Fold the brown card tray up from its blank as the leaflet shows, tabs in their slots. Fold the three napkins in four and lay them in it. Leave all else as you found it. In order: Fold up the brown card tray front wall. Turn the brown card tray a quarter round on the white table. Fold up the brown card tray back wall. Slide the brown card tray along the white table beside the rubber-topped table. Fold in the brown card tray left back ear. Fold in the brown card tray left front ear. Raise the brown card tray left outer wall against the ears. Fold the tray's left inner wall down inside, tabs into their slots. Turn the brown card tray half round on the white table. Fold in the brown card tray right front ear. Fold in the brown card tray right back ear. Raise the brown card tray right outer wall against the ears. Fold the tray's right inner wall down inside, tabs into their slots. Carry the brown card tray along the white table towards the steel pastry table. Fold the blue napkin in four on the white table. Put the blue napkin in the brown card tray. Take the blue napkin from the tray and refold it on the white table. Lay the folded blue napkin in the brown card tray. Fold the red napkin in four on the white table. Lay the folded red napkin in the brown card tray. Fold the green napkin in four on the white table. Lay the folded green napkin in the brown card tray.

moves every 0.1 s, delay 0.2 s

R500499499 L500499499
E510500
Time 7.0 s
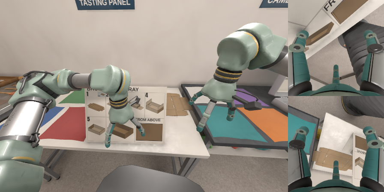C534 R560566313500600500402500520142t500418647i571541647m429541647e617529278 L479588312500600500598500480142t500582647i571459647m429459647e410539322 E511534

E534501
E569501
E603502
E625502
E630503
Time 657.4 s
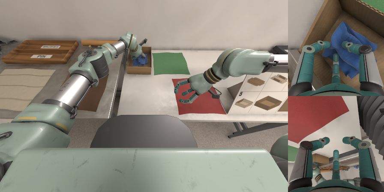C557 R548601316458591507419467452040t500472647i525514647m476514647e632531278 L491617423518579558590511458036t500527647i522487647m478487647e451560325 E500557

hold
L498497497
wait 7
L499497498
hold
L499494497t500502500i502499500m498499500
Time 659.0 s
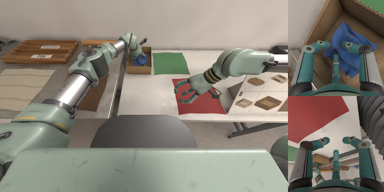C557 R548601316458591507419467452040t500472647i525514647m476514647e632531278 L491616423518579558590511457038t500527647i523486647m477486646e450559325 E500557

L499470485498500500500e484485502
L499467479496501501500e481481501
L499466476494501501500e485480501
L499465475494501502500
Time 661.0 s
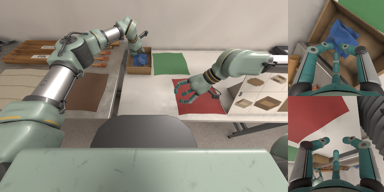C557 R548601316458591507419467452040t500472647i525514647m476514647e632531278 L490603412514586550589511455015t500516646i513493646m486492646e440549326 E500557

L501518501t500498500i497501499m503501499
L502517499t500495498i493504497m507504497
L503515499t500502501i503498502m497498502
L505513498i505497503
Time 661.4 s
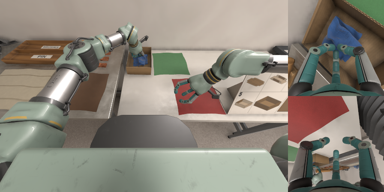C557 R548601316458591507419467452040t500472647i525514647m476514647e632531278 L490610414513586549588513455008t500513646i510494645m490494645e443553326 E500557

L506511498
L507510498
L508509498m499500500
L509508497
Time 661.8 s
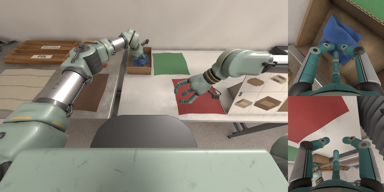C557 R548601316458591507419467452040t500472647i525514647m476514647e632531278 L492615414513586549588513455012t500514646i512493646m488493647e446556325 E500557

L509507497
L507506498
L507505498
L507503498
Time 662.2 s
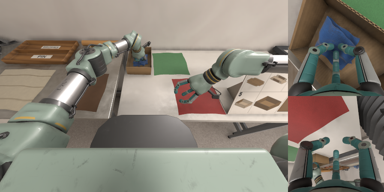C557 R548601316458591507419467452040t500472647i525514647m476514647e632531278 L495618414513586549588513455013t500515647i512493647m487493647e450558325 E500557

L506502497
L505501497
hold
hold
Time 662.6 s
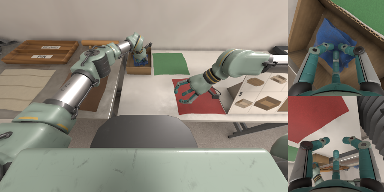C557 R548601316458591507419467452040t500472647i525514647m476514647e632531278 L498620414513586549588513455013t500515647i512493647m487492647e453559325 E500557

hold
L498488496
L497477494m498501501
L496466493
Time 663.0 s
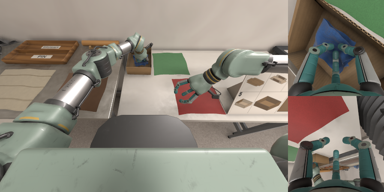C557 R548601316458591507419467452040t500472647i525514647m476514647e632531278 L498620414513586549588513455013t500515647i512493647m488492646e454559325 E500557

L495463492501500499500
L493464490500500499500m501500500
L491467488
L488469486498500500500
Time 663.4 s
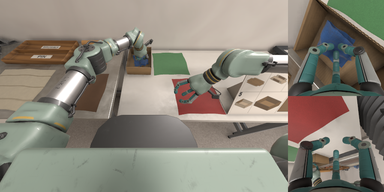C557 R548601316458591507419467452040t500472647i525514647m476514647e632531278 L498612412513586550588513455013t500515647i512493647m486493647e449554326 E500557

L488471485
L488471485498501500500
L488472486498501500500
L491480489
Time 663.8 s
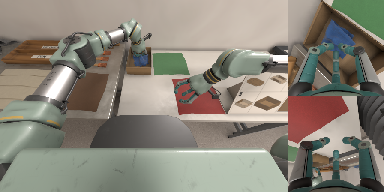C557 R548601316458591507419467452040t500472647i525514647m476514647e632531278 L495602409513586549588512455013t500515647i512493647m487493647e441547326 E500557

hold
hold
hold
L499498499
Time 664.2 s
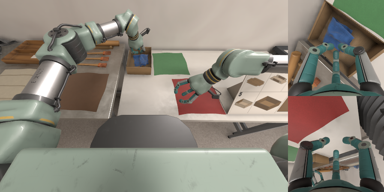C557 R548601316458591507419467452040t500472647i525514647m476514647e632531278 L492595405514587547588511454013t500515647i512493647m487493647e436542326 E500557

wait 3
L499499500
hold
L499499500
hold
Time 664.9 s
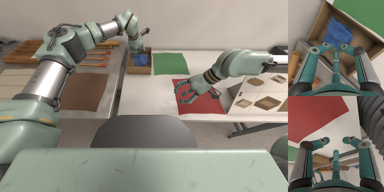C557 R548601316458591507419467452040t500472647i525514647m476514647e632531278 L492595405514587547588511454013t500515647i512493647m487493647e436542325 E500557

hold
L498501494496500501500t500508500i507496500m493496500
L498503489493500502500t500516500i514492500m486492500
L499505486490500504500t500520500i518490500m483490500
